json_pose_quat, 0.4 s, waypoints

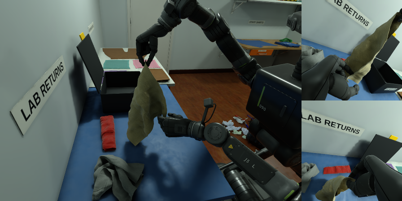R 650 -115 386, 4 17 -98, 88 -47 -5, 0, tips 15 41 123, 16 55 124, 6 45 63, -10 43 56, -22 42 51. L 571 -52 182, 5 -94 -34, -100 -5 0, 14, tips 15 -26 124, 15 -68 125, 6 -43 74, -10 -40 66, -22 -39 59. Base. Camera 749 437 577, -19 -82 -53, -98 19 5
{"right": {"position": [0.650, -0.115, 0.386], "rotation": [0.065, -0.855, -0.511, -0.061], "gripper": 0.000, "thumb": [0.015, 0.041, 0.123], "index": [0.016, 0.055, 0.124], "middle": [0.006, 0.045, 0.063], "ring": [-0.010, 0.043, 0.056], "little": [-0.022, 0.042, 0.051]}, "left": {"position": [0.571, -0.052, 0.182], "rotation": [0.396, 0.593, -0.563, 0.417], "gripper": 0.014, "thumb": [0.015, -0.026, 0.124], "index": [0.015, -0.068, 0.125], "middle": [0.006, -0.043, 0.074], "ring": [-0.010, -0.040, 0.066], "little": [-0.022, -0.039, 0.059]}, "base": [0.000, 0.000, 0.000]}

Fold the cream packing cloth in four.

{"right": {"thumb": [0.016, 0.053, 0.118], "index": [0.018, 0.043, 0.119], "middle": [0.006, 0.044, 0.063], "ring": [-0.011, 0.043, 0.055]}, "left": {"position": [0.572, -0.049, 0.182], "gripper": 0.008, "thumb": [0.015, -0.031, 0.124], "index": [0.015, -0.062, 0.125], "ring": [-0.010, -0.040, 0.065], "little": [-0.021, -0.040, 0.059]}}
